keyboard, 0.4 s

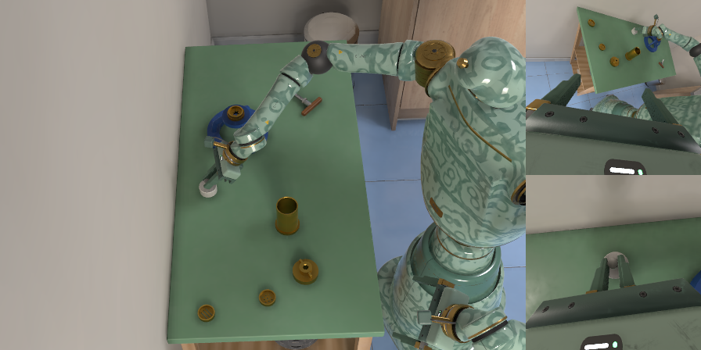R -222 1652 1189, -63 77 -12, -19 1 98, 17. L 245 1308 617, -51 67 54, 39 -38 84, 110. Base. Camera 1698, -3 81 59, 100 4 0

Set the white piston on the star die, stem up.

R> r16 w1 e1 x8
